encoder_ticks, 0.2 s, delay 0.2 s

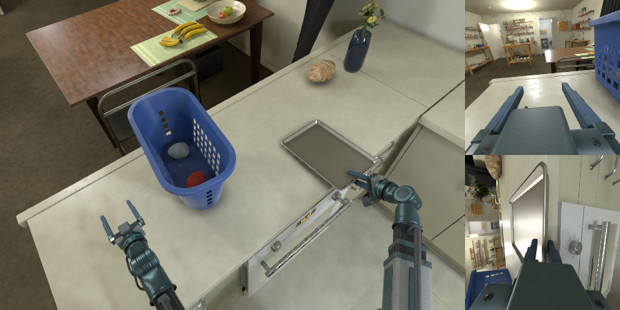R joints 59 23 40 48 -56 26, 485 -602 22, 82 -15 -56, -55 9 -83, 20. L joints 0 73 103 0 -10 0, 861 169 114, 99 0 -17, 0 -100 -1, 80. Torso joints 575. Camera 255 103 965, 51 -35 -79, -61 -79 -4
2716,23,40,2594,1406,2343,20,2047,73,103,2045,1935,2048,80,575

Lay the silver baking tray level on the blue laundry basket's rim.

2743,17,34,2772,1432,2237,0,2047,73,103,2045,1935,2048,80,575
